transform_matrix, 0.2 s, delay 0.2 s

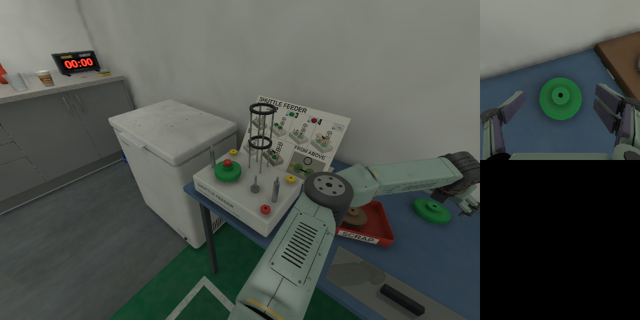R 446 -799 32, 14 -63 -77, -98 -22 0, 112. Base. Camera 239 -27 515, 76 -25 -59, -31 -95 0
matrix: 0.169 -0.976 0.140 0.446 -0.747 -0.219 -0.628 -0.799 0.643 0.001 -0.766 0.032; gripper: 0.112
base: 0.000 0.000 0.000

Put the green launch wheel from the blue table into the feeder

matrix: 0.169 -0.976 0.140 0.448 -0.747 -0.219 -0.627 -0.812 0.643 0.001 -0.766 -0.006
